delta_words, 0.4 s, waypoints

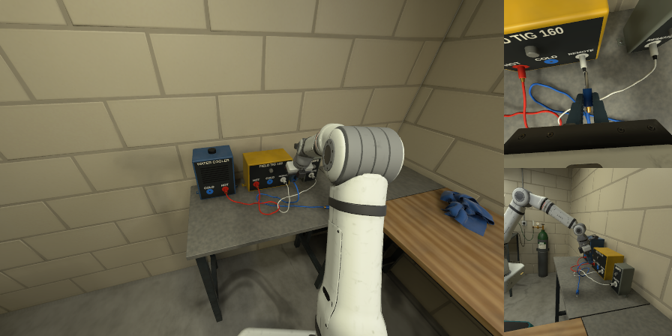R 204 497 669, -6 93 37, 99 -1 17, 14. Base. Camera 1488, 0 54 84, 100 0 0

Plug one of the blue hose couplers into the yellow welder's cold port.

R left 76 down 60 away 10 ccw 5 close 14 B500500500
